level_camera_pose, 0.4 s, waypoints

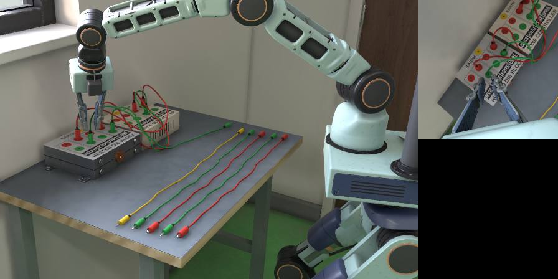R -288 508 1250, -14 93 35, 93 0 36, 20. Base. Camera 640, 1 40 92, 100 -3 0
R428627562486593535593500536020 B500500500

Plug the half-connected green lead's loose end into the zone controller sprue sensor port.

R430615559487593535593499537020
